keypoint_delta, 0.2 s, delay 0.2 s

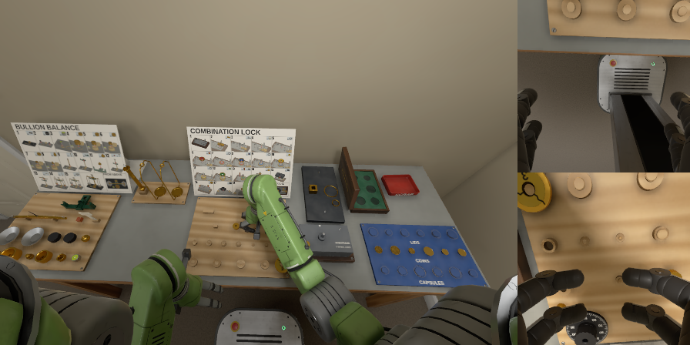R 7 729 309, 1 100 0, -99 1 11, 32, tips 18 -24 131, 18 24 131, -18 24 131, -18 -24 131. L -183 679 87, 0 100 0, 100 0 -2, 126, tips 18 74 147, 18 -74 147, -18 -74 147, -18 74 147. Base. Camera 799, 0 79 61, 100 0 0

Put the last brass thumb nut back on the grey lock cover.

R418519530489500542503499461t500500499i500500500m500500500r500500500 L500500500500500501500501501 B500500500
